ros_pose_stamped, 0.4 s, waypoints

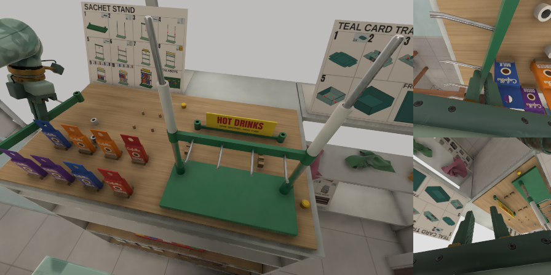R 444 -405 373, 27 31 -91, -84 53 -7, 30. L 438 568 91, -35 12 -93, -25 -97 -3, 9. Base. Head 12 50. Camera 155 16 475, 63 13 -77, 21 -98 0
right_pose: {position: {x: 0.4440, y: -0.4052, z: 0.3726}, orientation: {x: -0.478, y: 0.852, z: 0.071, w: 0.200}}
right_gripper: {position: 0.0298}
left_pose: {position: {x: 0.4378, y: 0.5676, z: 0.0911}, orientation: {x: -0.974, y: 0.124, z: 0.185, w: 0.037}}
left_gripper: {position: 0.0093}
base: {forward: 0.0000, left: 0.0000, turn_left: 0.000}
head: {pan: 0.209, tilt: 0.871}

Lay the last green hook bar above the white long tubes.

right_pose: {position: {x: 0.4439, y: -0.4054, z: 0.3725}, orientation: {x: -0.478, y: 0.853, z: 0.072, w: 0.199}}
left_pose: {position: {x: 0.4518, y: 0.5426, z: 0.1236}, orientation: {x: -0.885, y: 0.420, z: 0.175, w: 0.098}}
left_gripper: {position: 0.0000}
base: {forward: 0.0002, left: 0.0000, turn_left: 0.000}
